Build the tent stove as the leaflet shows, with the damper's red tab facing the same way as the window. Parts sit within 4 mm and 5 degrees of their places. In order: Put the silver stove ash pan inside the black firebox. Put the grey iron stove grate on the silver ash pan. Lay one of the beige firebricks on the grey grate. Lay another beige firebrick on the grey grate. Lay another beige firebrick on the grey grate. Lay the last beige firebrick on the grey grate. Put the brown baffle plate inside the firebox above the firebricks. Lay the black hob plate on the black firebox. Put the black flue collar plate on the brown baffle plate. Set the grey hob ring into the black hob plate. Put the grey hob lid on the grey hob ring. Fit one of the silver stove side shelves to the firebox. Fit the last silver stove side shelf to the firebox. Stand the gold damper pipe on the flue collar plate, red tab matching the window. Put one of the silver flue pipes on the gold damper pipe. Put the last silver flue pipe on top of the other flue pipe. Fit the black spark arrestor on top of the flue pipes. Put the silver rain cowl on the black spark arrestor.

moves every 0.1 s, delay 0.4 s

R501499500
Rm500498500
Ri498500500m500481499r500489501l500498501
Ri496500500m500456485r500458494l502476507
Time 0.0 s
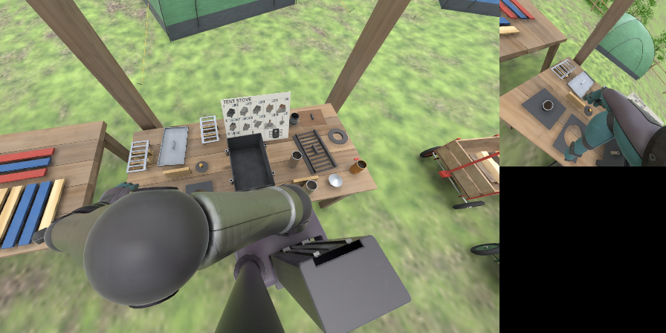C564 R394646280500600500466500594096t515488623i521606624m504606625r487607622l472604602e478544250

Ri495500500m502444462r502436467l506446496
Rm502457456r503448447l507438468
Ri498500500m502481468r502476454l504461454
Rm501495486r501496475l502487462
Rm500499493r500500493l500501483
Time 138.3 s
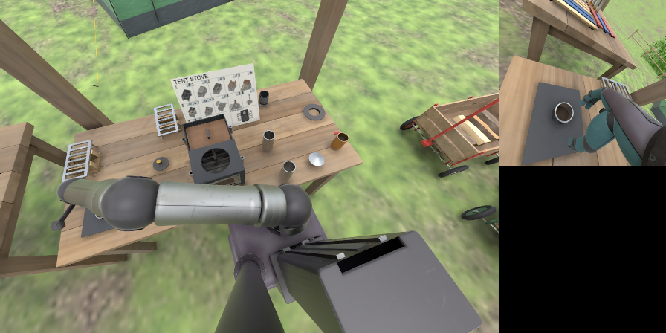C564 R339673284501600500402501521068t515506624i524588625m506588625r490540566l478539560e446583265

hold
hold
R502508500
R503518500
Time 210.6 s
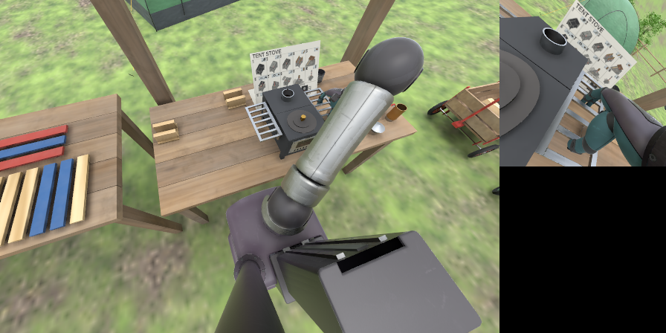C565 R591656405500600501465499594077t516501624i524593625m506593625r490543556l478542551e563551324

Rt499501500i500498500r500500504l501499503
Rr500500504l500500503
R500498498r500500502l500500502
R500490498r500500502
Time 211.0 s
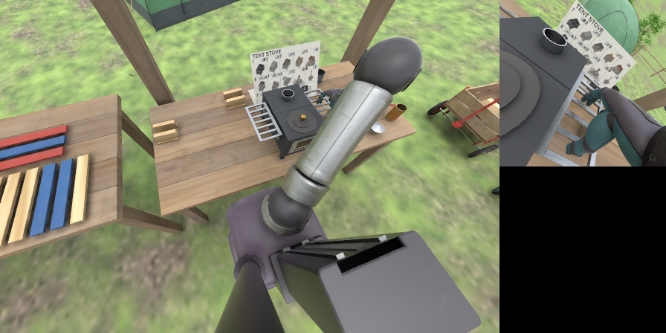C565 R591656405500600502465499594089t516495624i524599625m506599625r490541559l478541554e562551324

R500482498
R499475499r500500501l501500501
R499474499r500499501
R499480499
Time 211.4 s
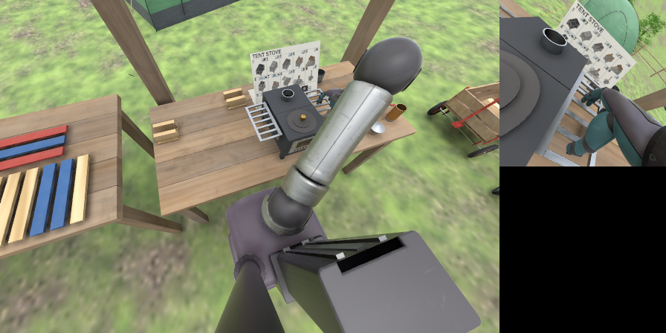C565 R591656405500600502465499594086t515496624i524597625m506598625r490541564l478540558e562551324

Rr500499501
hold
hold
hold
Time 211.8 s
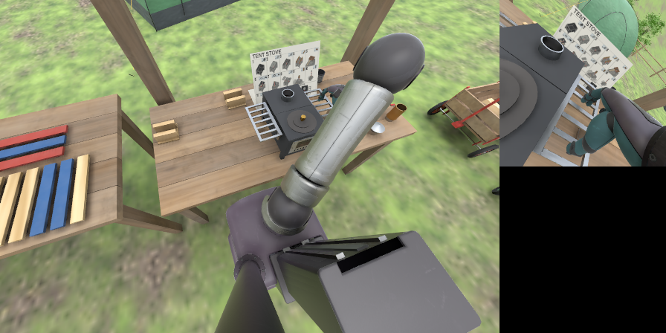C565 R591649405500600502465499594086t515496624i524597625m506598625r490541565l479539559e560548322

B500499500
B501494500
B503485500
B506474500
B509464500
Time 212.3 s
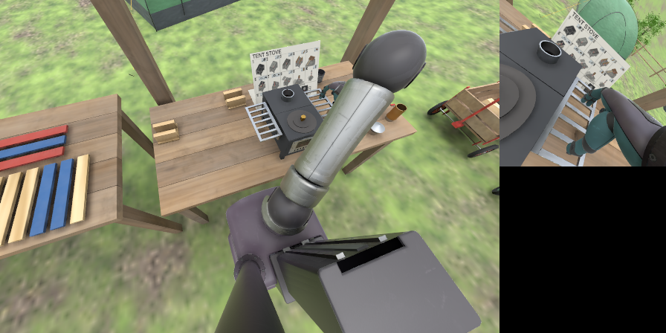C565 R591647405500600502465499594086t515496624i524597625m506598625r490540566l479539559e559547321

B511454500
B512447500
B513441500
B514437500
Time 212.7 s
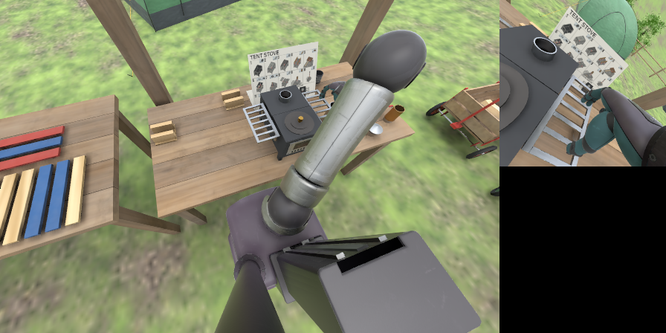C564 R592646406500600502465498594086t515496624i524597625m506598625r490540566l479539559e560547322

B514435500
B515435500
B515436500
B514439500
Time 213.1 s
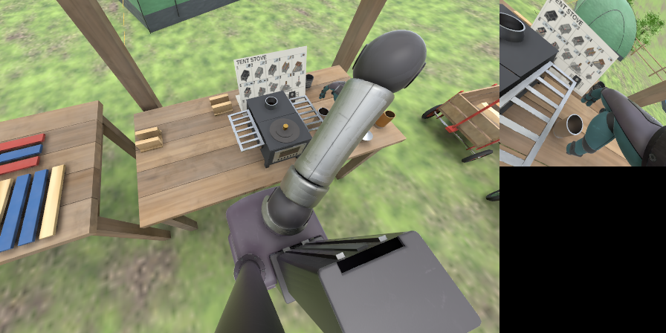C564 R592647405500600502465499594086t515496624i524597625m506598625r490540566l479539559e560547322

B512443500
B511450500
B510458500
B508467500
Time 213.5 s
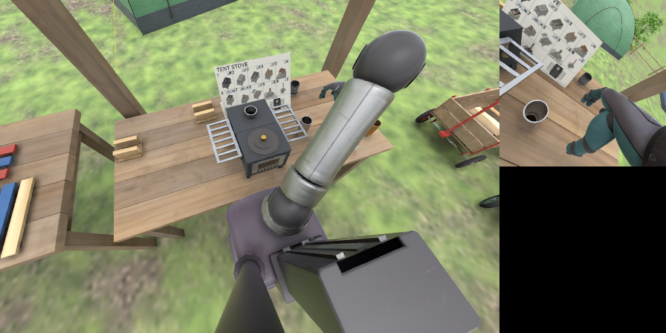C565 R591647405500600502465499594086t515496624i524597625m506598625r490540566l479539559e562547323

B505477500
B502488500
hold
hold
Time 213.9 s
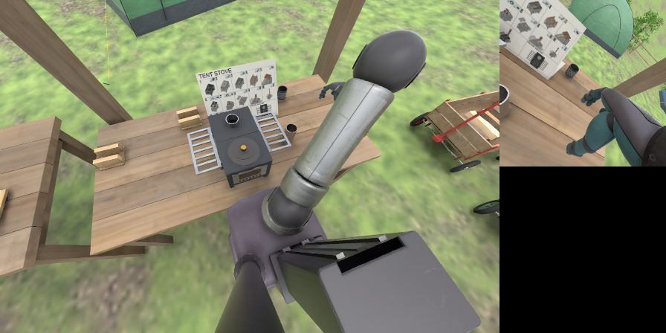C565 R591647405500600502465499594086t515496624i524597625m506598625r490540566l479539559e559547321

hold
hold
hold
hold
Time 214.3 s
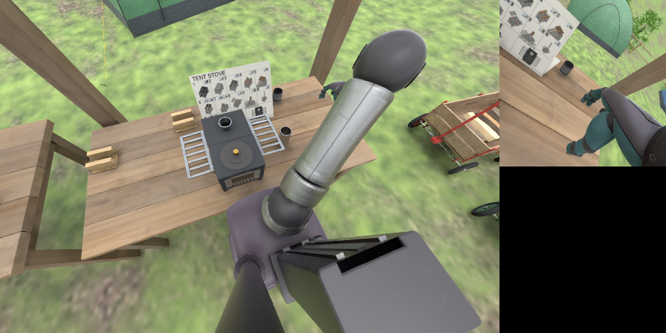C565 R591647405500600502465499594086t515496624i524597625m506598625r490540566l479539559e559547321

hold
R511502494500508500500t500507500i500495500m500495500
R524506489500517500500
R539510482500528500500t500506500i500495500m500495500
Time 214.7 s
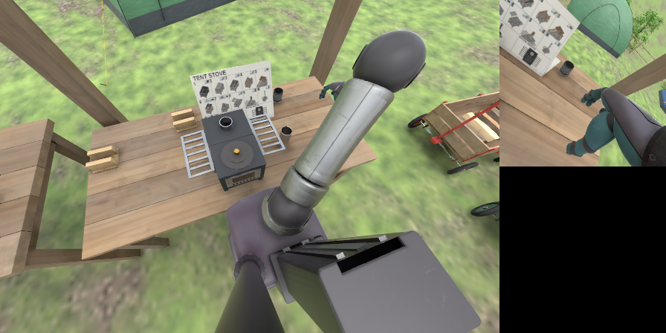C565 R591647405500600502465499594086t515496624i524597625m506598625r490540566l479539559e559547321

R549512478500535500500t500504500i500495500m500495500
R554514475500539500500t500503500i500498500m500499500
R557514474500540500500t500511501i500495501m500496500r500500499l500500499
R557515474500541500500t500501500i500499500m500498500r500501500l500500501
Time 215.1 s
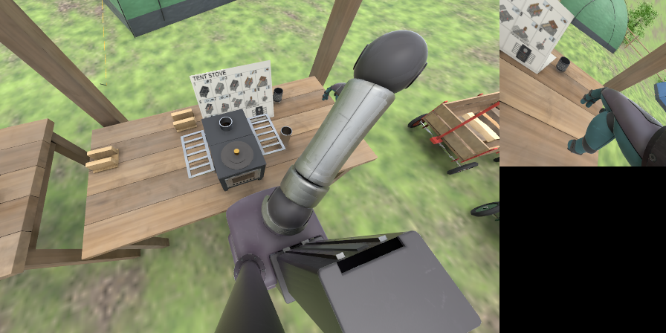C565 R597648403500600501479499598075t515503624i524592625m506593625r490540566l479539559e560547321

R557515474499541500500i500499500
R556515474499541500500r500500501
R556514475500540500500
R550512478500536499500
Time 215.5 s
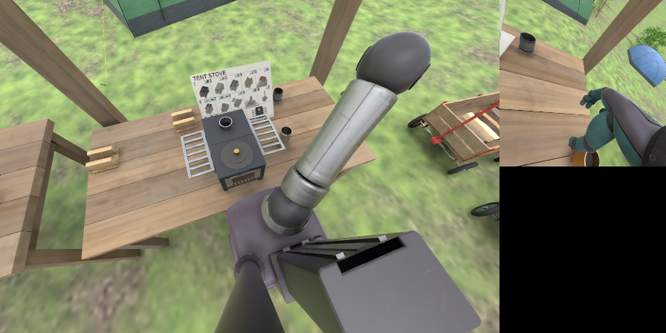C564 R616653396500600501523499597064t515510625i524588626m506589625r490540565l479539559e561547321

R542510482500531499500
R527506488500520499500
hold
hold
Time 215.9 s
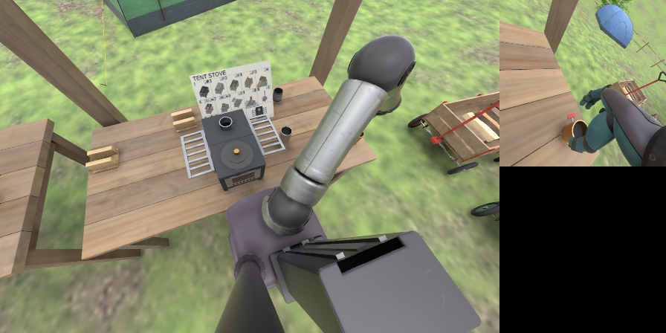C565 R632658389499600500559500581068t515506624i524588625m506589625r490540566l479539560e560551326

hold
hold
hold
hold
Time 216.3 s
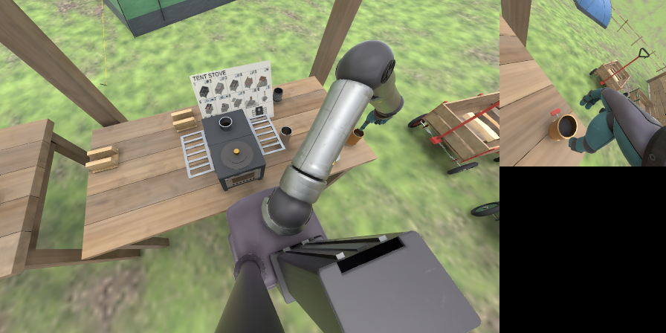C565 R641660385500600500575500566068t515506624i524588625m506589625r490540567l479539560e558556333

R499500498
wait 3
R499508499
R499518499
R499528498e512512504
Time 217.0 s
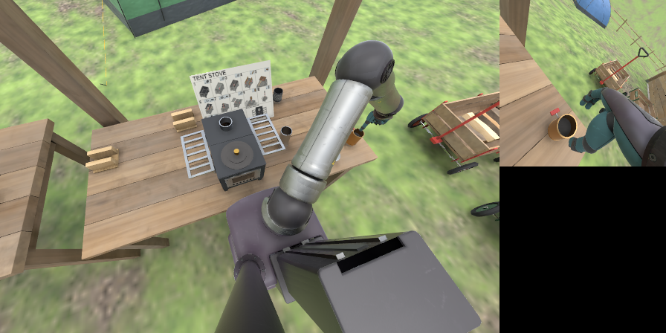C565 R641660385500600500576500566068t515506624i524588625m506589625r490540567l479539560e558556333

R499533498e516515504
R498532499e517515503
R499528499500500500500e517513500
R499523499e515510499
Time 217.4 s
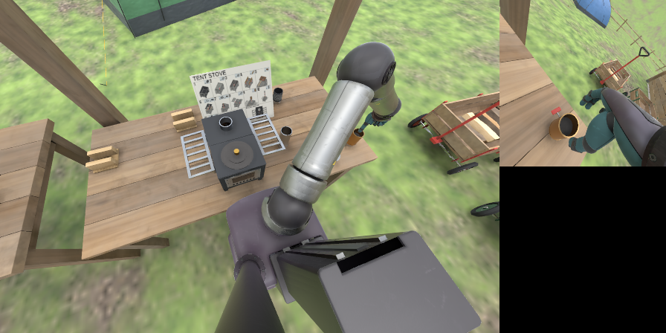C565 R641664385500600500575500566068t515506624i524588625m506589625r490540567l479539560e559557333

R499517499e513508498
R500511499e509506499
Re505503499
R500501499500500500500
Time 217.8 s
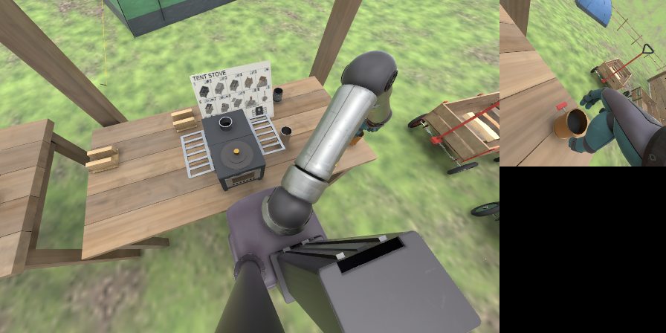C565 R640674385500600500575500566068t515506624i524588625m506589625r490540567l479539560e564562334

hold
hold
hold
Rt500506500i500495500m500495500
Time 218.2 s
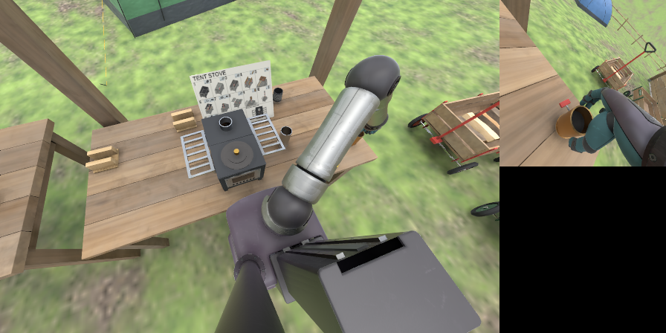C565 R640678385500600500575500566068t515506624i524588625m506589625r490540567l479539560e567564334

hold
Rt500506500m500495500
Rt500505500i500495500m500495500
Rt500504500i500495500m500495500
Rt500499500i500495500m500495500
Rt500499500i500501500m500495500
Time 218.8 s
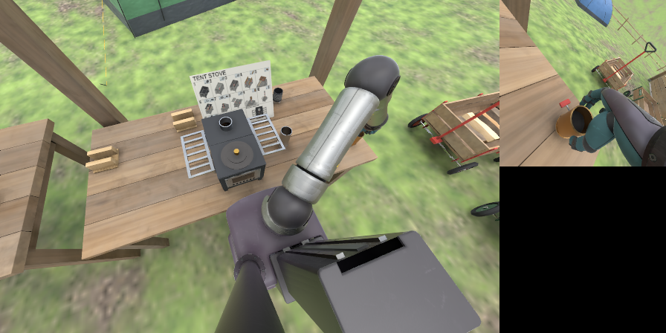C565 R640678385500600500575500566061t515510624i524585625m506585625r490540567l479539560e567564334

Rt500506500i500498500m500498500r500500499l500500499
Rt501519498i499493499m500494498r500500497l500500498
Rt502530495i499486498m500489497l501500497
Rt502530494i499486498m500487496r500500497
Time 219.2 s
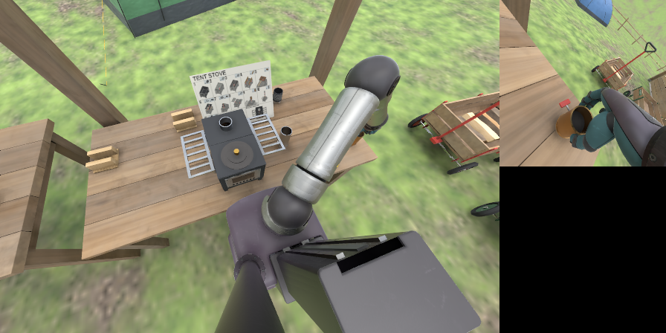C565 R640678385500600500575500566054t515511624i524580626m506580626r490540567l479539560e567564334

Rt502530493i499484497m500485496r500500497l501501497
Rr500500497
Rr500500497l500500498
Rt503529493r500500497l500500498
hold
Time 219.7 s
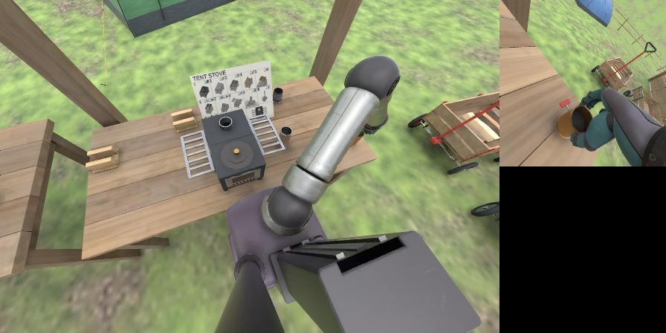C565 R640678385500600500575500566050t515514624i524580625m506579625r490540564l479539557e567564334

Rr500501497l500501498
R499498499
R498491499500499500500l500501498
R496477499500498500500
R485465498500492500500r500501499l500501498
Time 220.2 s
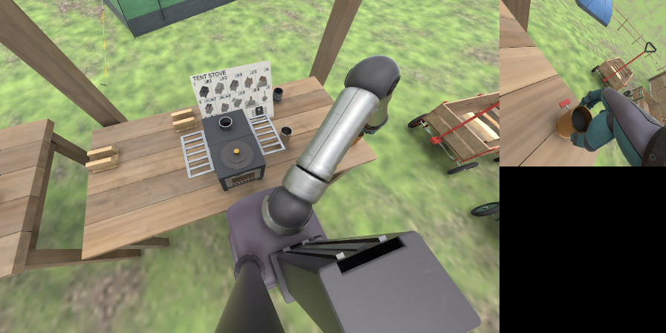C565 R640678385500600500575500566050t514514624i524580625m506579625r490540559l479540554e567564334

R467459497500482500500
R449461496500472500500
R438465495500465500500t504530493r499501499
R432468495500462500500
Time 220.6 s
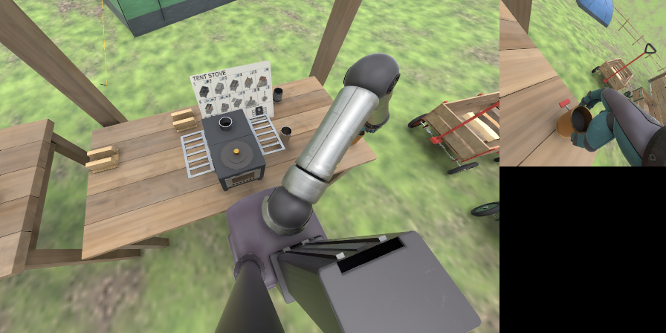C565 R640674385500600500574500567050t514514624i524580625m506579625r490541557l478541552e566563334

R429470495500460500500
R428470496500460500500
R428471495500460500500
R428471495500460501500
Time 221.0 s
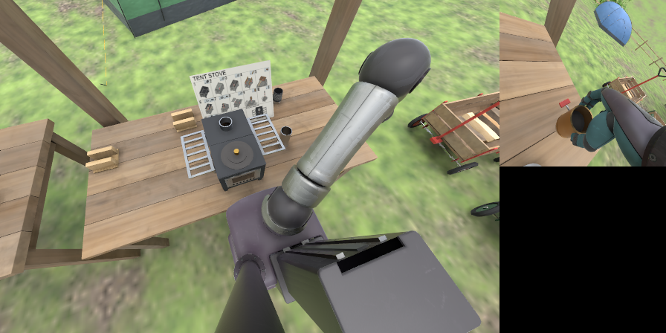C564 R624663384500600499552500586050t515514624i524580625m506579625r490542556l478542551e564550322

R428471495500460501500
R428471495500460501500
R428472495500460501500
R429472495500460501500
